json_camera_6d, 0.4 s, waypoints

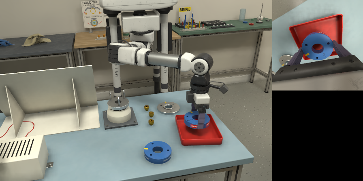R 236 107 937, 4 89 45, 1 45 -89, 95. Base. Camera 588, -4 -89 -45
{"arm": {"position": [0.236, 0.107, 0.937], "rotation": [0.999, -0.040, -0.009, 0.010, 0.455, -0.890], "gripper": 0.095}, "base": [0.000, 0.000, 0.000]}

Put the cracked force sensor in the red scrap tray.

{"arm": {"position": [0.236, 0.111, 0.939], "rotation": [0.999, -0.039, -0.009, 0.010, 0.455, -0.890], "gripper": 0.082}, "base": [0.000, 0.000, 0.000]}
